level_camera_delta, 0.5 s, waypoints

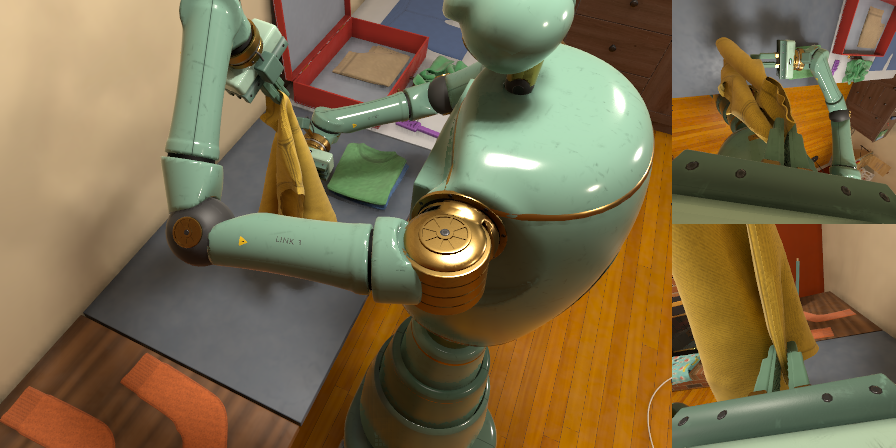R -92 829 757, -38 16 -91, -92 -1 38, 10. L -89 531 710, 34 88 33, 51 -46 73, 3. Base. Camera 1862, 1 78 63, 100 -1 0

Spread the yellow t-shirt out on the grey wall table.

R500500501500501500495 L501499500500500500503 B500500500
